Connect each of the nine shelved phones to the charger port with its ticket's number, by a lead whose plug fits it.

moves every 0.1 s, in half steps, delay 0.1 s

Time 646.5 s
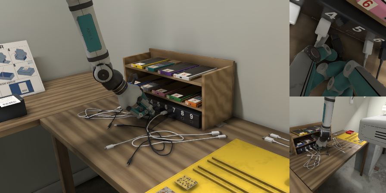C520 R494611507557579521521511403019t500484645i479507591m513518647r514503615l509493617e436465469

R486474488497500505500t500496501m501502500
R472450475493500512500t500496501m501502500
R466438470493502517500t500496501m501502500
R466440470493502517500t500496501m502502500
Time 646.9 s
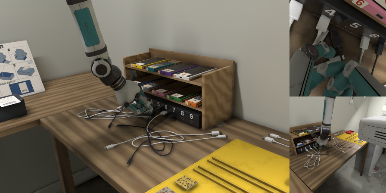C520 R490604504553583519520509402024t500478647i479507591m514520647r514503615l509493617e433454465

R480454482495496513500t500496500
R499468493500492509500t500496500
R510470499503486511500t500496500
R512464500502478513500t500496500m500500499
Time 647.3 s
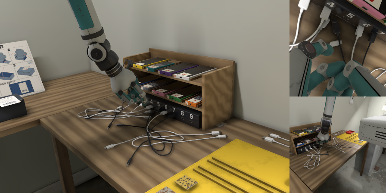C520 R487595501545587518522509403029t500474647i479507591m516521647r514503615l509493617e431447461

R512458500502476513500t500496500
R513456501501476510500
R511464497501480507500t500499499
R506476497501484507500t500501499
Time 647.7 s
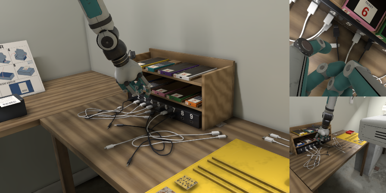C520 R489587502534591526537512408032t500470647i479507591m516521646r514503615l509493617e432441453

R506478501503486504500t500502499
R506478501503488504500t500503499
R509472500503484504500
R512464500502476505500t500502499
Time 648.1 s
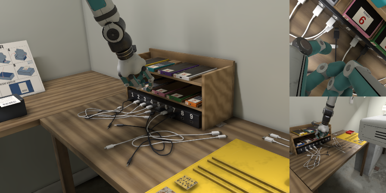C520 R491582503527592529547514413031t500471646i479507591m516521646r514503615l509493617e432438450

R511458501501472507500t500502499
R512456502497472505500t500502499
R514456503491470504500t500502499
R512458502487470502500
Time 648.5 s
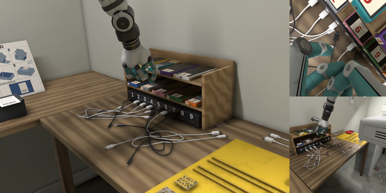C520 R494573504516593533565515425029t500474644i479507591m516521646r514503615l509493617e432435445

R511464501487474502500t500502499
R507472499490480501500
R505482498493488501500t500501499
hold
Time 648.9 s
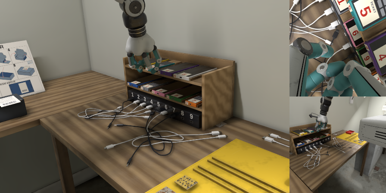C520 R496566505510596527577510437027t500476643i479507591m516521646r514503615l509493617e431434444

hold
hold
Rt500501499i502499507m499499499r497497500l499503501
Rt500501491i539487552m497497487r479514516l445487535
Rt500498490i602467557m501501489r477516516l382470515
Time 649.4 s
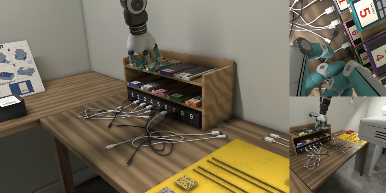C520 R496566505509596526577510437027t500477643i479507592m516521646r514503616l509493617e431434445

Rt500493492i623460532m504505491r476517511l387471503
Rt500493497m504506496r483511504l430484485
Ri548485482l478496488
Ri516495490l491498493
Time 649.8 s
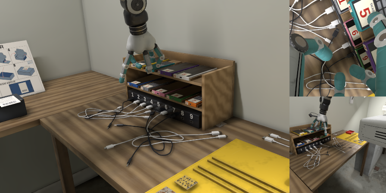C520 R496566505509596526577510437037t500473633i589471645m517523634r488521631l397465638e431434445

Rt500498500i490503505r505491502l500501500
Rr503495504l512504508
Ri478507511l512504509
Ri477508509r498503506l522507513
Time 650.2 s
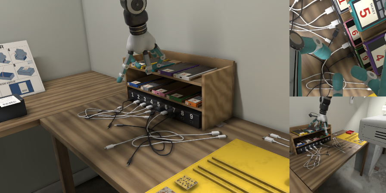C520 R496566505509596526577510437039t500470633i593470643m517524633r487519635l400468640e431434445

Ri477508507r497504506l523507511
Ri476508505r497504506l523507509
Ri476508503r496505505l515505505
Ri476508501r496505505l506502502
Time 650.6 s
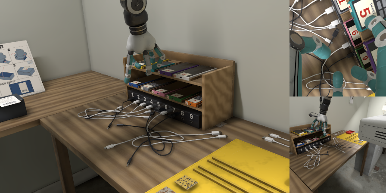C520 R496566505509596526577510437043t500470633i569478651m517524633r484523642l424475652e431434445

Ri476508499l498500499
Rt500499500i477507497l496499499
Ri477507495l497499499
Ri478507493
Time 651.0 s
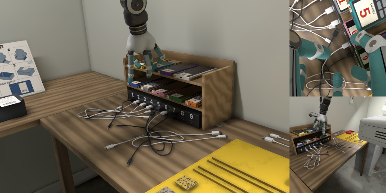C520 R496566505509596526577510437047t500470634i536488651m517524633r480528646l433478655e431434445

Ri479507491
Ri480507490
Ri481506488
Ri482506487
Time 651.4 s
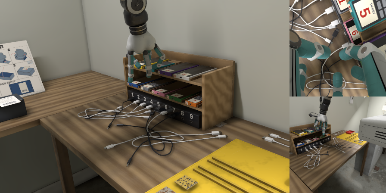C520 R496566505509596526577510437047t500470634i514495642m517524633r480528647l434478655e431434445

Ri483505485
Ri485505484
Ri486505483
Ri488504482
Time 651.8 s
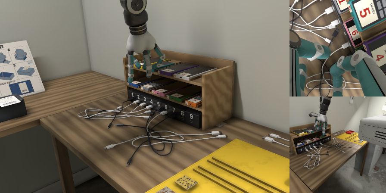C520 R496566505509596526577510437047t500470634i493502625m517524633r480528647l434478655e431434445

Ri490503482
Ri494502485
Ri497501488
Ri499500491
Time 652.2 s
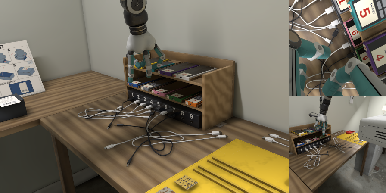C520 R496566505509596526577510437047t500470634i480506605m517524633r480528647l434478655e431434445

Ri500500492
hold
hold
hold
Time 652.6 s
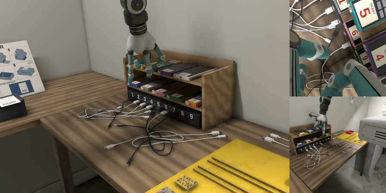C520 R496566505509596526577510437047t500470634i480507593m517524633r480528647l434478655e431434445

Rr506491500l490497497
Rr506492502l491497497
Rr513483491l525508503
Rr513483490l525508504
Rr512483489l525508502
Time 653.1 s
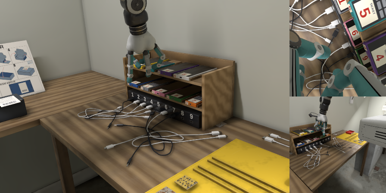C520 R496566505509596526577510437036t500470634i480507593m517524633r489515644l442481657e431434445

Rr511485487l525508499
Rr510486485l525508497
Rr510487484l524508495
Rr508488483l524508493
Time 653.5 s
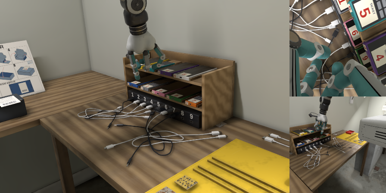C520 R496566505509596526577510437027t500470634i480507593m517524633r502497628l472491656e431434445

Rr507490482l523508491
Rr507491482l522507489
Rr505493483l516505491
R499500497i501500503r505494484l510503493
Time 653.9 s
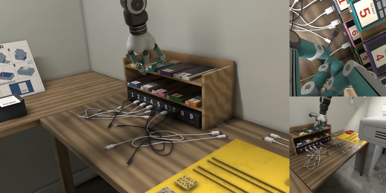C520 R496566505509596526577510437033t500470634i479507590m517524633r508489615l496499648e431434445

R499516497504500497500r504494485l507502493
R499538497508500498500r504494485l507502494
R498562495512500500500r504494485l507502493
R498578495514500499500r504495485l507503492
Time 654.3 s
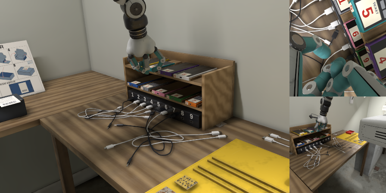C520 R496570505510595529577511438034t500470634i479507588m517524633r509488612l506501640e433436445

R500580496515500497500r504495485
R500574496514500496500r504495485l507503492
R500570496514500496500r504495485l507503491
R499570497515500497500l507503491
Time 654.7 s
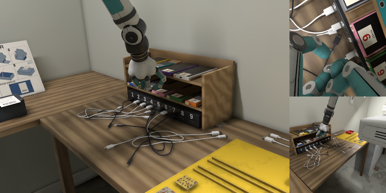C520 R496589505511591539578516439034t500470634i478507587m517524633r509488611l509502636e443448448

R499568497514502499500r503495485l507504490
R501556498513502498500r503495485l507504490
R501540498508500498500r503495485l508504489
R499518497r503495485l508505489
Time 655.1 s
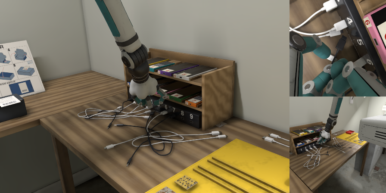C520 R496603505513587547577521440034t500470634i478507586m517524633r509488610l511501632e449459450

R499502497503500499500r503495485l508505488
Rr503495485l508505488
Rr503495484l508505488
Rl508505487
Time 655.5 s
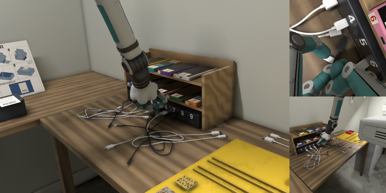C520 R496605505513586549577522441034t500470634i478507585m517524633r509487609l511501628e449459450

hold
Rl508506487
Rr504496484l509506486
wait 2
Rr500500507l490500511
Rr497505512l484498512
Rr492511517l485498509
Rr491512516l487497505
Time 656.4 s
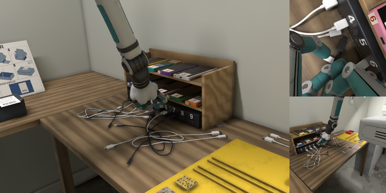C520 R496605505513586549577522441032t500470634i479507589m517524633r507490618l502500637e449459450

Rr490513515l486496505
Rr490514514l485496506
Rr489515513l485495505
Rr488516512l486495504
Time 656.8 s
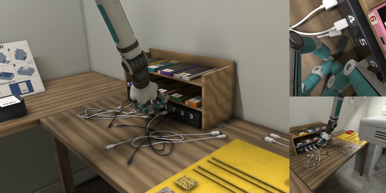C520 R496605505513586549577522441028t500470634i480507593m517524633r496505635l485495643e449459450

Rr489515509
Rr492511506
hold
hold
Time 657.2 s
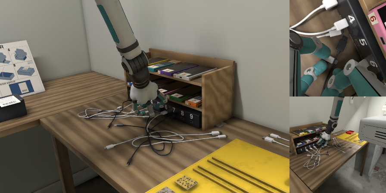C520 R496605505513586549577522441041t500470634i480507593m517524633r485521646l474491646e449459450

Rr506492501l510503501
Rr509488497l513504498
Rr512483489l520507489
Rr512483488l520507488
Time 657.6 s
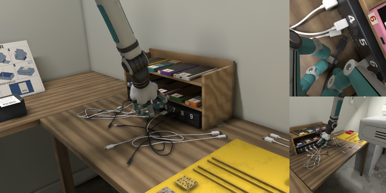C520 R496605505513586549577522441036t500470634i480507593m517524633r489515646l482494646e449459450

Rr511484487l519506487
Rr510485485l517507485
Rr508484485l516508485
Rr506484484l514510484
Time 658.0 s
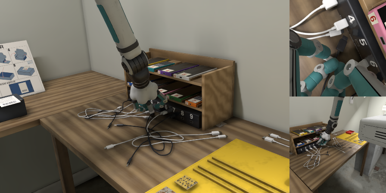C520 R496605505513586549577522441028t500470634i480507593m517524633r505504633l501494634e449459450

Rr503484484l513511484
Rr502483483l512513484
Rr501483483l511513483
Rr500483483l510514483
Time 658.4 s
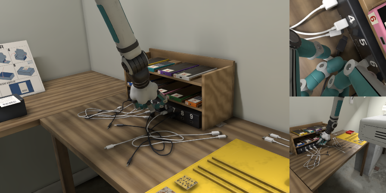C520 R496605505513586549577522441031t500470635i480507593m517524633r512501627l508492627e449459450

Rr499483483l510514483
Rr499483483l509514483
Rr498483483l509514483
Rr498483483l509515483
Rr498483483l508515483
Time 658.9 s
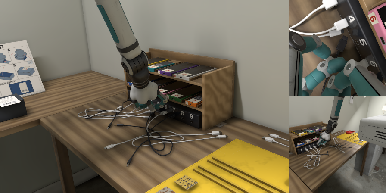C520 R496605505513586549577522441034t500470634i480507593m517524633r515500621l511491621e449459450

Rr497483483l508515483
Rr497483483l508515483
Rr497483483l508515483
Rr497484483
Rl507515483
Rr497484483l507515483
Rr497484483l507515483
Rr497484483
Rl507515483
Rr497484483
Rr497487487l506512487
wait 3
Rm496494502
hold
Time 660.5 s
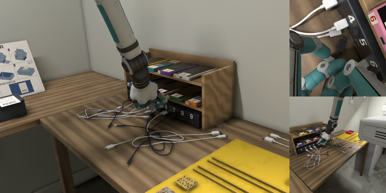C520 R496605505513586549577522441035t500470634i480507593m517524633r516500617l512491617e449459450

Rm494491496
Rm492489491
Rm492489491
Rm493490491
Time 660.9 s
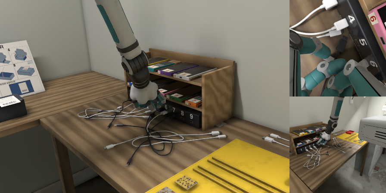C520 R496605505513586549577522441027t500470634i480507593m511515631r516500616l512491617e449459450

Rm493491490
Rm492491490l505512488
Rm492491490r497488487l505512488
hold
Rm492491490l505512488
Rl505512488
Rt500498501m494494501
Rl505512488
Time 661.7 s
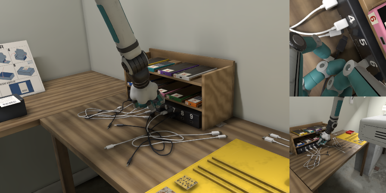C520 R496605505513586549577522441024t500470634i479507591m509510630r516499615l512490616e449459450

Rm496496501
Rm498500503
Rm500501504
Rt500499501m500501504
Rm501502504
Rm502503505
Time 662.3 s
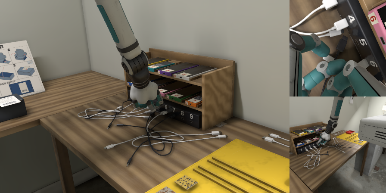C520 R496605505513586549577522441024t500467635i479507591m507509638r516500615l512490616e449459450

Rm502503504
Rm502503504
Rm502504504
Rt500500501m502504504
Rm502503504
Rt500511500
Rt500516501m501501501
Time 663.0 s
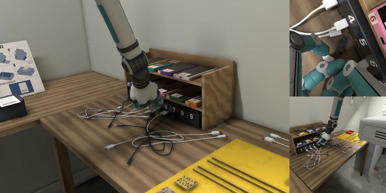C520 R496605505513586549577522441030t500467637i479507591m511516646r516500615l512490616e449459450

Rt500516500
Rt500510501
Rt500504501
Rt500501502
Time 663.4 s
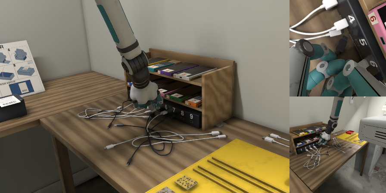C520 R496605505513586549577522441019t500484637i479507591m512516647r516500615l512490616e449459450

Rt500500502
Rt500499502
Rt500499502
Rt500498502
Rt500498502
Rt500498502
Rt500500501
R498500499t500499500r499495496l502504496
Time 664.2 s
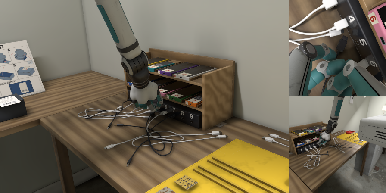C520 R496605505513586549577522441020t500482642i479507591m512516647r516500615l512490616e449459450

R500504504500498496500t500497500
R502508513500498491500
R504516518501498487500t500498500r499495496l502504496
R504520521499496486500t500500499
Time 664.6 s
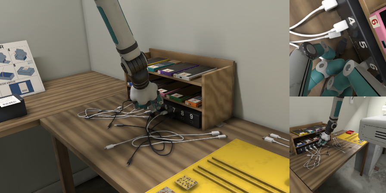C520 R497606507515586549579519441022t500480643i479507591m512516647r516500616l512490616e449461451

R505518516499498490500
R503516506499498493500t500501499
R499512497t500501499
R499506497t500501499
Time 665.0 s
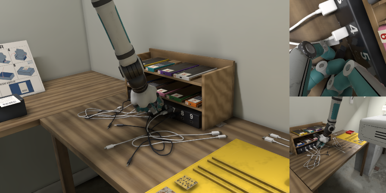C520 R498611510521585548581512443021t500480642i479507591m512516647r516500616l511489616e449465455

Rt500501499
Rt500501499
Rt500501499
Rt500501499
Rt500505500m499498500
Rt500503502
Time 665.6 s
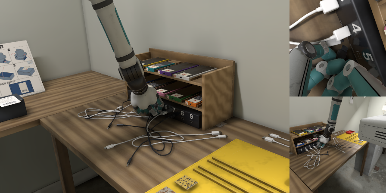C520 R498611510521585549581512443020t500482640i479507591m512516647r516500616l511489616e449466455

Rt500503502
Rt500504501m499498500
Rt500505500m498498500
Rt500505499
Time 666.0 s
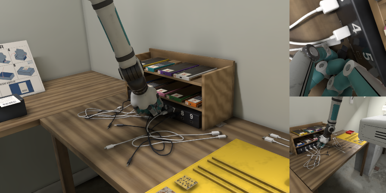C520 R498611510521585549581512443015t500488642i479507591m511515647r516500616l511489616e449466455

Rt500506498
Rt500506498m499498500
Rt500506498
Rt500507497
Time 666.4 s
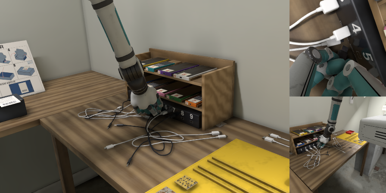C520 R498611510521585549581512443013t500491642i479507591m511516649r516500616l511489616e449466455

Rt500507497
hold
hold
R497498496500502500500
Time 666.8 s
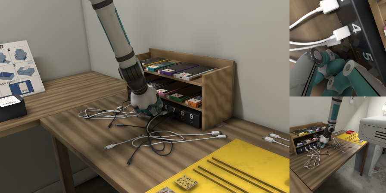C520 R498611510521585549581512443013t500493642i479507591m511517649r516500616l512490616e449466455

R494498494500504500500
R493500492502504501500
R490500490502504501500
R488500489500506500500
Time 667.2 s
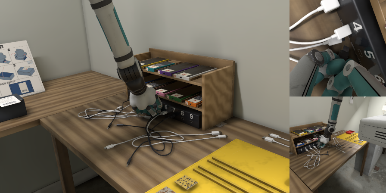C520 R497611509522584549580513441013t500493642i479507591m512518649r516500616l511490616e449465455

R490498490500506500500
R490498490500506500500
R490498490500506500500
R492498493500504500500
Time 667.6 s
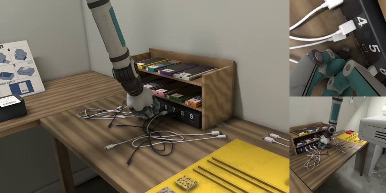C520 R495611507525585547577513437013t500494642i479507591m513518650r516500616l511490616e448464455

R494500494500502500500
R496500495500502500500
hold
hold
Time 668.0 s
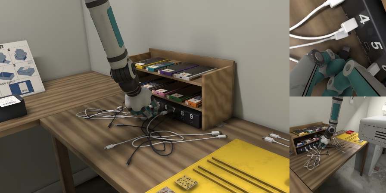C520 R494611507526585547576513436013t500494642i479507591m513518650r516500616l511490616e447463455

hold
R498498499
R498496499
R499494497
R499492497
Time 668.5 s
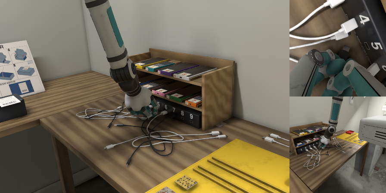C520 R494611507526585547576512436013t500494642i479507591m513518650r516500616l511490616e447463455

R499492497
R499492497
hold
R501496498
